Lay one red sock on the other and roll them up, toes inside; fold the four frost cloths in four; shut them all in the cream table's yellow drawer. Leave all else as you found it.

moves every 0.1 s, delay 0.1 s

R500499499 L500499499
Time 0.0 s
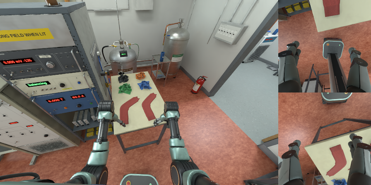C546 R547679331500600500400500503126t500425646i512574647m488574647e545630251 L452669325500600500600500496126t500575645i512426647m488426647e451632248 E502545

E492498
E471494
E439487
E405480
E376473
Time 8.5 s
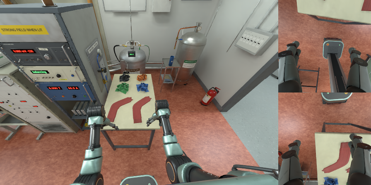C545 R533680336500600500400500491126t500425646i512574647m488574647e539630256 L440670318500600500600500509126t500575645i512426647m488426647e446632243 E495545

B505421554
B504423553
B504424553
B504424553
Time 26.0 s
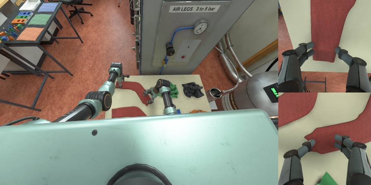C566 R515695318458591492467493594050t500466646i512533646m488533646e547626245 L458696356500600502497502400055t500537646i512465647m488465647e450607280 E496566

hold
hold
hold
R500501499 L500501498
R500504498 L500503498
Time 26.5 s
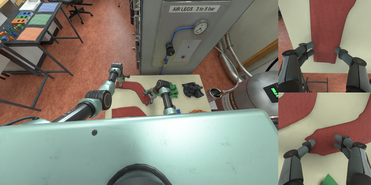C566 R514696317458590493468493595050t500466646i512533646m488533646e546626244 L458696356500600502496502400055t500537646i512465647m488465647e451607281 E496566

R500506498 L500506497
R501507498 L500507497
R501506499 L500506497
R500505498 L500503498
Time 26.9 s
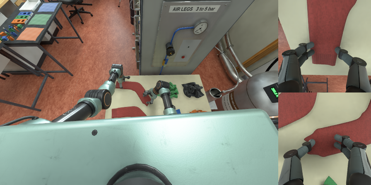C566 R514698317458590493468493594050t500466646i512533646m488533646e547626244 L458699355500600502496502400055t500537646i512465647m488465647e450606282 E496566

L500501498
hold
R500501499
hold
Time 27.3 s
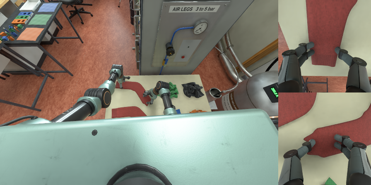C566 R514699317458590493468493594050t500466645i512533646m488534646e547626245 L458700355500600502496502400055t500536645i512465647m488465647e450605284 E496566

Rt500504500i500496500m500496500 Lt500496500i500504500m500504500
Rt500505500 Lt500495500i500505500m500505500
Ri500495500m500496500 Li500505500m500505500
Rt500505500i500495500m500495500 Lt500495500i500505500m500505500
Rt500505500i500495500 Lt500495500i500505500m500505500
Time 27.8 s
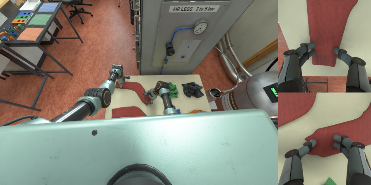C566 R514699317458590493468493594044t500470645i512530646m488531646e547626245 L458700355500600502496502400048t500533645i512468647m488469647e450605284 E496566

Rt500505500i500496500m500496500 Lt500495500i500505500m500505500
Rt500505500i500496500m500496500 Lt500495500i500505500m500505500
Rt500505500i500496500m500496500 Lt500495500i500505500m500505500
Rt500505500i500496500m500496500 Lt500495500i500505500m500505500
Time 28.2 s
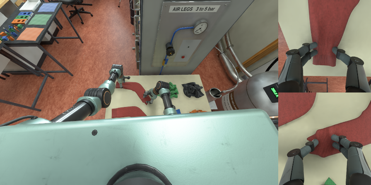C566 R514699317458590493468492594034t500475645i512525646m488529646e547626245 L458700355500600502496502400038t500529645i512474647m488474647e450605284 E496566

Rt500505500i500496500m500496500 Lt500495500i500505500m500505500
Rt500505500i500496500m500496500 Lt500495500i500505500m500505500
Rt500505500i500496500m500496500 Lt500495500i500505500m500505500
Rt500505500i500496500m500501500 Lt500496500i500505500m500505500
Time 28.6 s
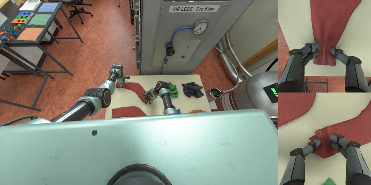C566 R514699317458590493468492594024t500481645i512520646m488526646e547626245 L458700355500600502496502400026t500523645i512479647m488480647e450605284 E496566

Rt500505500i500496500 Lt500496500i500505500m500505500
Rt500505500i500496500 Lt500496500i500505500m500505500
Rt500505500i500496500 Lt500496500i500505500m500505500
Rt500505500i500496500 Lt500496500i500505500m500505500
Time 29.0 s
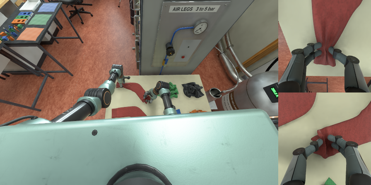C566 R514699317458590493468492594016t500487646i512515646m488526646e547626245 L458700355500600502496502400016t500518645i512485647m488485647e450605284 E496566

Rt500505500i500496500m500501501 Lt500496500i500505500m500505500
Rt500505500i500496500 Lt500496500i500505500m500505500
Rt500505500i500496500 Lt500496500i500505500m500505500
Rt500505500i500496500 Lt500495500i500505500m500505500
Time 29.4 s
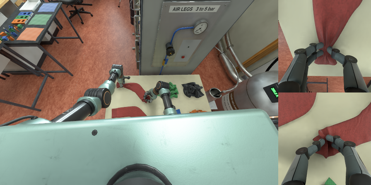C566 R514699317458590493468492594008t500493646i512511646m488526646e547626245 L458700356500600502496502400007t500514645i512490647m488490647e450605284 E496566

Rt500505499i500495500 Lt500495500i500505500m500506500
Ri500495500 Lt500497500i500506500m500506500
Rt500502500i500494500 Lt500500499i500507499m500507499
Ri500493499 Lt500493497i500506497m500506497
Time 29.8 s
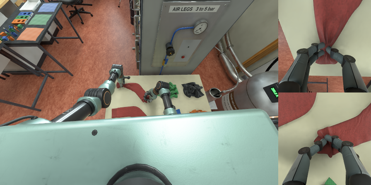C566 R514699317458590493468492594003t500497646i512508647m488526646e547626245 L458700356500600503496503400002t500513646i512493648m488493648e450605284 E496566

Ri500495499 Lt500483493i500512494m500512494
Rt500511495i500491496m500493499 Lt500474487i500517490m500518490
Rt500520489i500484492m500486497 Lt500473485i500519489m500520489
Rt500524484i500480489m500480494 Lt500474486i500519490
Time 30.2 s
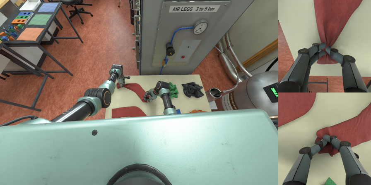C566 R514699317458590493468492594000t500500645i512504647m488524646e547626245 L458700356500600502496502400000t500511646i512496647m488496647e450605284 E496566

Rt500519486
Rt500517488
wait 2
R500498499 L500499498e499495503
R500491499e500491501 L500493498e499489503
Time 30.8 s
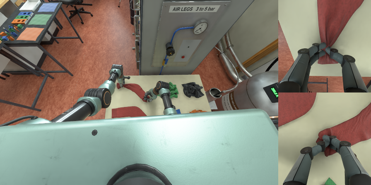C566 R514700317458590493468493594000t500505642i512503646m488518644e547626245 L458700356500600502496502400000t500511645i512496647m488496647e450605283 E496566

R500482499e500483501 L500483498e500482502
R500475499e500478500 L500475498e500479499
R500473498e500477500 L500472497e500478498
R500476498e500477501 L500475497e500477501
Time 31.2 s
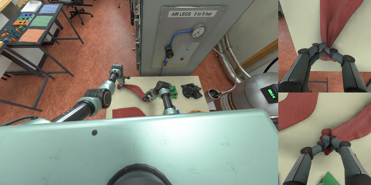C566 R514699317458590493468493594000t500505642i512503646m488517644e547627244 L459700355500600502496502400000t500510645i512496647m488496647e450606283 E496566

R500481499e500477503 L500480498e499472507
R500490500 L500489499
hold
hold
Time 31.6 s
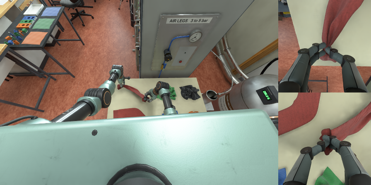C566 R514700317458590493468493594000t500505642i512503646m488517644e547626245 L459700355500600502496502400000t500510645i512496647m488496647e450605283 E496566

hold
hold
hold
hold
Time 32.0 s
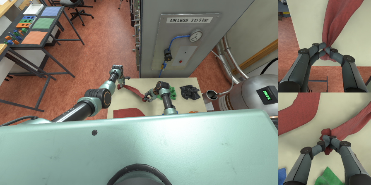C566 R514700317458590493468493594000t500505642i512503646m488517644e547626244 L459700355500600502496502400000t500510645i512496647m488496647e450605283 E496566

hold
hold
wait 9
B496499502
B486497507
